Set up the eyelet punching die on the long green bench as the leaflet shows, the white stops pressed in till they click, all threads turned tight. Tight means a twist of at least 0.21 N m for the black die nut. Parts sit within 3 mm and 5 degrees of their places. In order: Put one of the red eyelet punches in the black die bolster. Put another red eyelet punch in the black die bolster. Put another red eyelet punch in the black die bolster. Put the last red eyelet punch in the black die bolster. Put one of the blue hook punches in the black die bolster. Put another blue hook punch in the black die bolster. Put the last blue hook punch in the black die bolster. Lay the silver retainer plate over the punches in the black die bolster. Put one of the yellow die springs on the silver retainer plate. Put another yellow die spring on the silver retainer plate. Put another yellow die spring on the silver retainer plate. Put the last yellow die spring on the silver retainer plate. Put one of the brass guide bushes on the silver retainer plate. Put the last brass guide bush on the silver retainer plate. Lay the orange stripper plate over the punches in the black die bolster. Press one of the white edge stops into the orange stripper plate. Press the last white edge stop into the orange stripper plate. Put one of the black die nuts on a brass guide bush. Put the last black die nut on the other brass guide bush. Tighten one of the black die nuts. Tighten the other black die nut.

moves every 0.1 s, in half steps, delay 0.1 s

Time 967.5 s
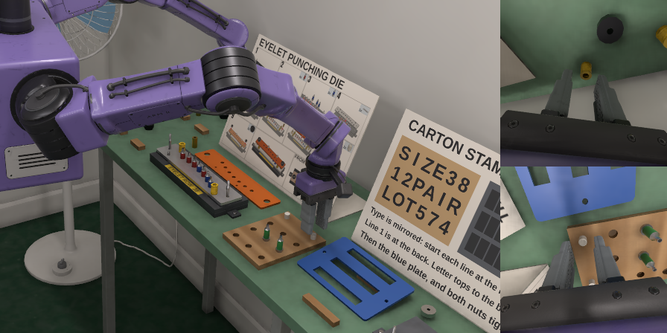C529 R550719576500600500419500442030e501618526 L514721719525597502490500600032e435629684

L499532503
L501520502
L500510500
hold
hold
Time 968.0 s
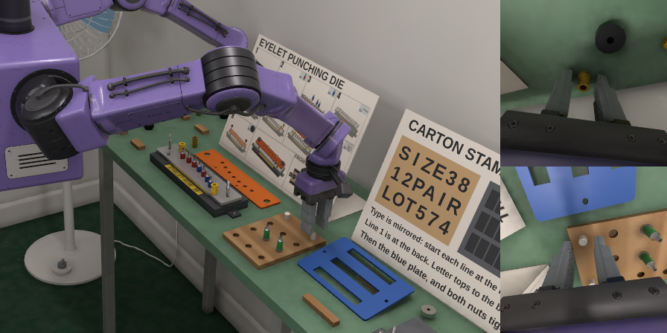C529 R550719576500600500419500442030e501618526 L514726720525597502490500600032e435633684

L500500500500500500476
hold
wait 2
L500494500
L500482500
L500458500
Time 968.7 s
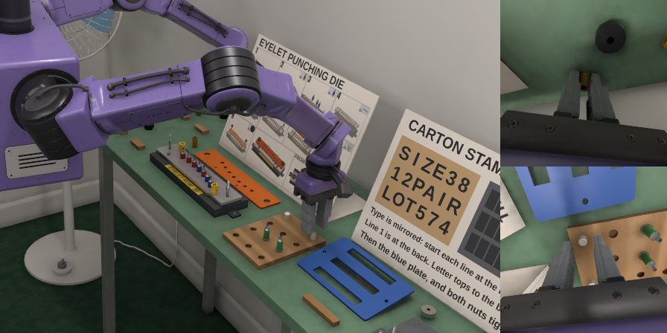C529 R550719576500600500419500442030e501618526 L514726720525597502490500600015e435632684

L497430499
L488408491
L469398480
L444412459
L419442442
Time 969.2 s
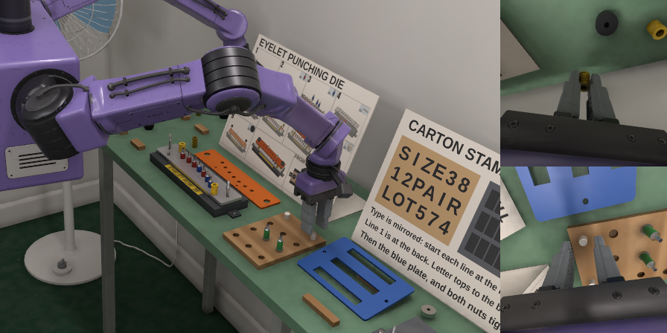C529 R550719576500600500419500442030e501618526 L513711719526597503490500600015e432620683

L410472424498502501500e438398487
L414492410498506501500
L435498395498514501500
L460502382499526503500
L485502373501536502500
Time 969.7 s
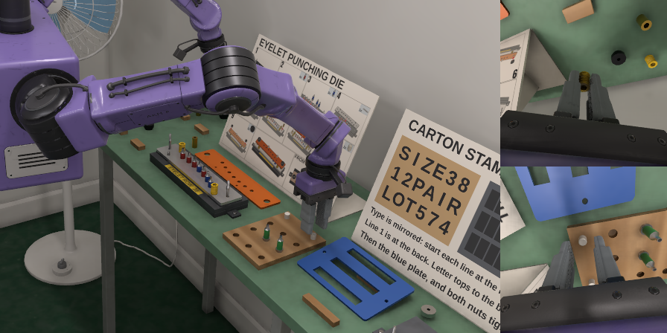C529 R550719576500600500419500442030e501618526 L496704703526596502493500600015e420598680

L503502369501542502500
L512500368500542500500
L515500368498542501500
L516500370497542499500
L518500369498542501500
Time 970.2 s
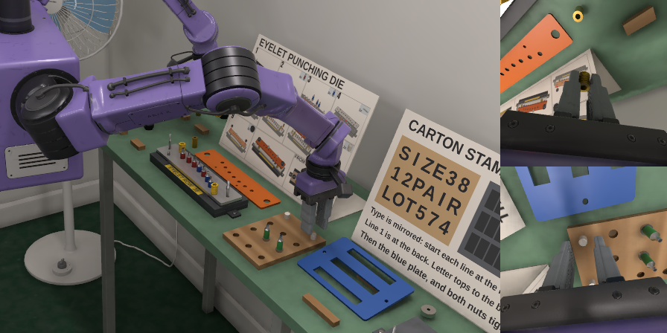C529 R550719576500600500419500442030e501618526 L496704675525597495522499598015e421593671

L518500369499540498500
L517500367500540500500
L515500368500540500500
L516500370498542501500
L516500370498542501500
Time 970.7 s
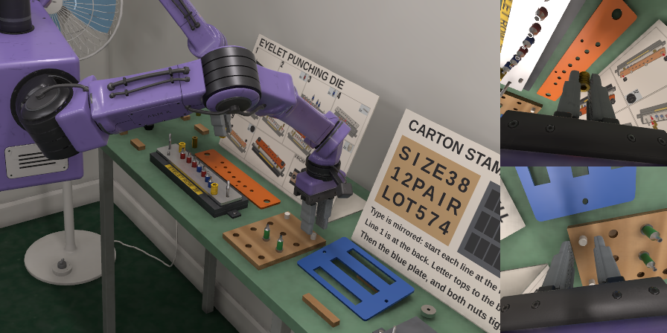C529 R550719576500600500419500442030e501618526 L500704643522597487553499585015e429594661

L516500370497540499500
L515502376499540498500
L513506384499538498500
L510512409500532500500
L506522445500524500500
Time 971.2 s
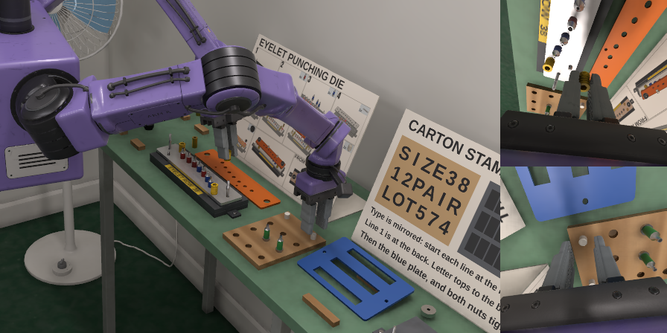C529 R550719576500600500419500442030e501618526 L504705617517597481576500565015e436599652

R500500500 L501522476500514500500
L501516494497508499500
L500506500
hold
hold
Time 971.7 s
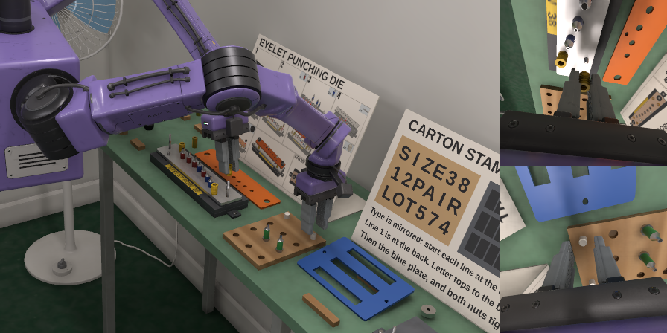C529 R550719576500600500419500442030e501618526 L504708612515597479581500558015e438602652

L500508500
L501520502
L501532502
L501536502
L500534500
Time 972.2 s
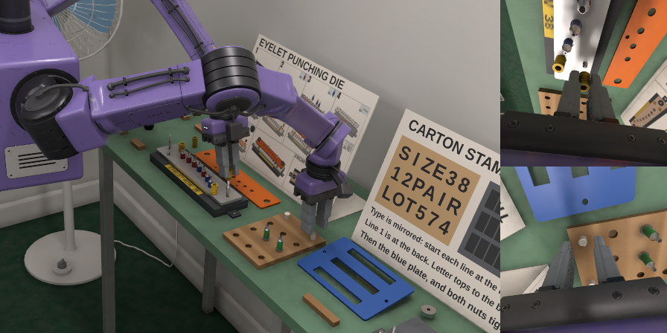C529 R550719576500600500419500442030e501618526 L504712612515597479581500558015e440604652

L500530500502500499500
L498524501
L498520501
hold
L499506498
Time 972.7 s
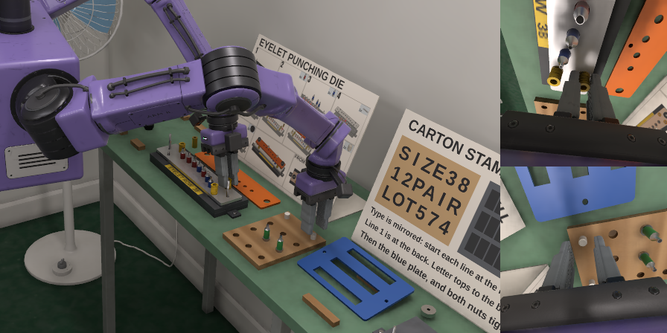C529 R550719576500600500419500442030e501618526 L504718612515597479581500558015e442607651

hold
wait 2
R500488500 L500500500500500500510
R498472501 L500500500500500500507
R492446498
R482424497
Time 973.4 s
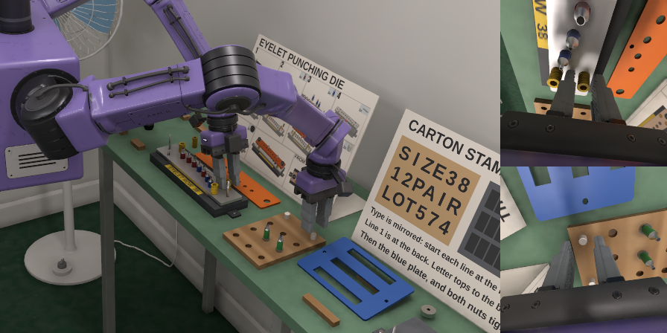C529 R550717576500600500419500441030e500617526 L504718612515597479581500558024e442607651

R464414492 L500490500
R451420490 L500478500
R450440488500500500500 L500456500
R460462492e479472470 L500438500
R476482496 L500426500
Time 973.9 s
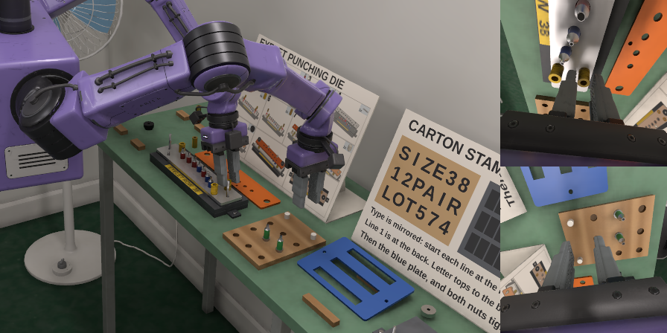C529 R542701574501600500419501442030e493604518 L504713612515597479581499558022e439603651

L500426500
L500440500
L499458503
L498478501
L500490500
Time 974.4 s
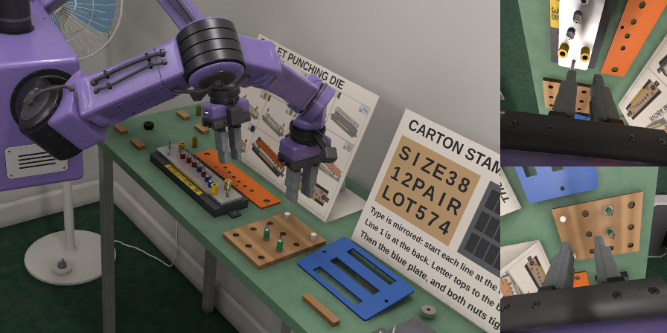C529 R540699574500600500419500442030e493604517 L504701612515597479581499558022e435598652

hold
hold
hold
B500500499
B499500491
B497500476
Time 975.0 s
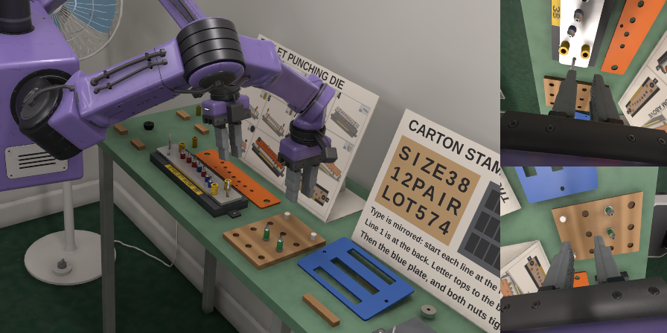C529 R540699573500600500419500442030e493604516 L504700611515597479582500558022e435597652

R500500496 L501500497 B495500458
B493500444
B491501433
R500500496 L498498497 B490501427
R499498498500502500500 B490501427
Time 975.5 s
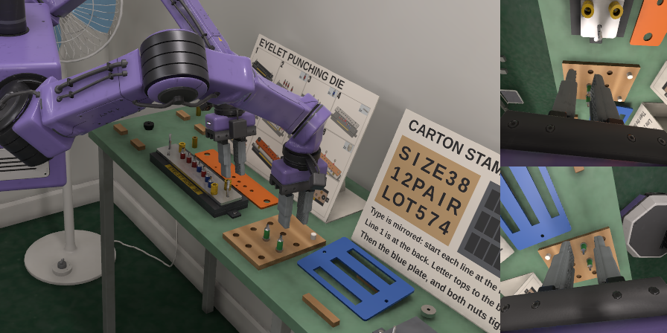C529 R533699542500600500409500459030e476604496 L506700586511597477591500540022e446597640

B491501432
L500500500 B492500440
B494500453
L501502502 B496500469
R500500504 B499500485
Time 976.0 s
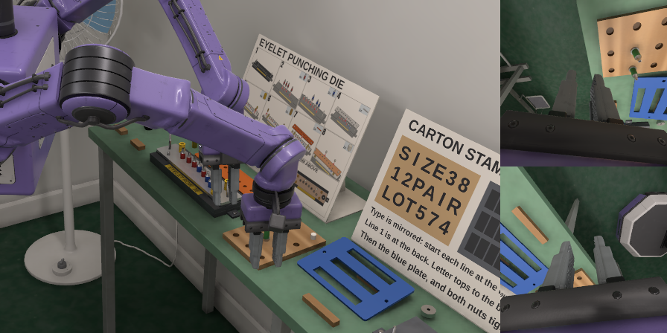C529 R521699515500600500403500477030e458604481 L503699563506597475597499523022e453597628

R501500506500498500500 L501500506 B508500486
B522500474
B536499455
R507508493 L509506495 B544498444
B544498443
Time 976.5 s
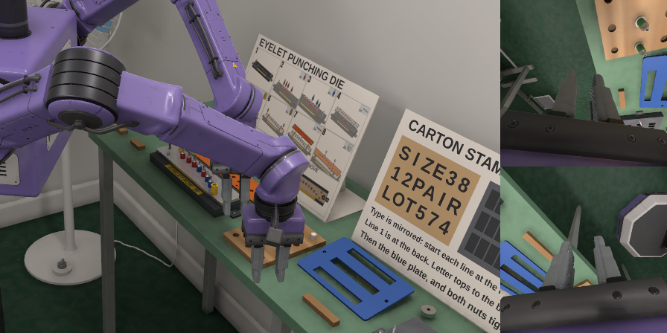C529 R524699502500600500401500487030e456604475 L510699552504597474599499513022e465597622

B536499455
B521499473
R493492507 B507500493
R494492509 L491494508 B500500511
B499500526
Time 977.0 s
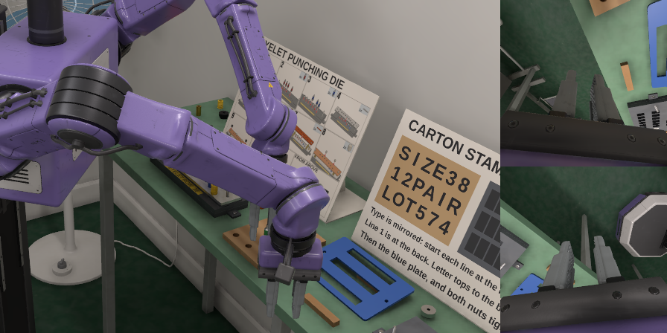C529 R528699487500600500400500497030e458604466 L520700538501597474600500503022e485597611

R503500505 L502500503 B500500539
B500500550
L504502502 B500500560
R500498504 L499498506 B500500568
B500500575
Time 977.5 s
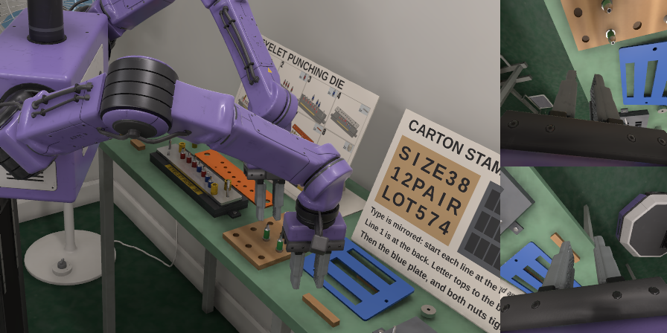C529 R542699511500600500402500479030e476604478 L525700560506597475598500521022e477597625

B500500580
R501500502 B500500582
B500500581
B500500579
B500500574
